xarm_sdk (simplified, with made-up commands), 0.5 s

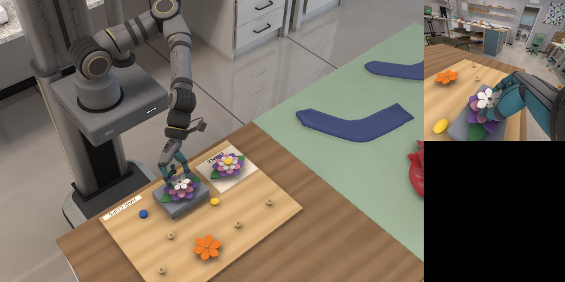R 491 -1 82, 57 0 -82, 0 -100 0, 25, tips 13 13 105, 13 64 106, 5 37 57. Base. Camera 1142 -400 1083, -53 42 -74, 63 78 -1
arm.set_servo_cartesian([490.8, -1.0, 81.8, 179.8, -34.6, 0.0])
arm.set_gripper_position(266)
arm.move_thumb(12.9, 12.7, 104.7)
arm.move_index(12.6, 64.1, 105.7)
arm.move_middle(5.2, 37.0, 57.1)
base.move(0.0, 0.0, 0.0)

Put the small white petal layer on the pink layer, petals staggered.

arm.set_servo_cartesian([490.8, -1.3, 71.4, 179.8, -34.6, -0.4])
arm.set_gripper_position(105)
arm.move_thumb(12.9, 16.9, 104.4)
arm.move_index(13.5, 59.2, 104.5)
arm.move_middle(5.2, 37.5, 56.3)
